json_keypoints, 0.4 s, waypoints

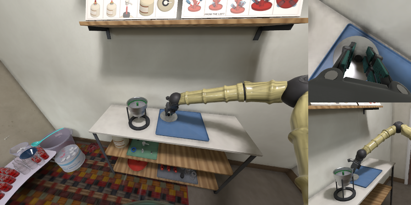R 812 21 46, 47 16 -87, 31 -95 -1, 32. Camera 137 16 596, 81 16 -56, 19 -98 0
{"arm": {"points": [755.8, 1.8, 150.5, 804.3, 46.0, 46.7, 820.4, -3.2, 46.2]}}

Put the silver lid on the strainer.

{"arm": {"points": [756.0, 1.4, 153.0, 809.4, 30.5, 49.1, 815.6, 11.5, 48.9]}}
